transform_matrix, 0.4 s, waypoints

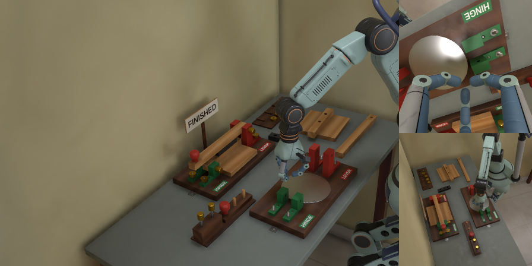R 355 275 115, 1 3 -100, 94 35 2, 18, tips 0 -17 132, 15 9 133, -15 8 132. Base. Camera 45 1612 1150, 36 -77 -52, -92 -37 -9
matrix: -0.348 0.937 0.006 0.355 0.937 0.348 0.032 0.275 0.028 0.017 -0.999 0.115; gripper: 0.018; thumb: 0.000 -0.017 0.132; index: 0.015 0.009 0.133; middle: -0.015 0.008 0.132
base: 0.000 0.000 0.000

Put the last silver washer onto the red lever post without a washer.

matrix: -0.176 0.984 0.006 0.387 0.984 0.176 0.020 0.136 0.018 0.009 -1.000 0.106
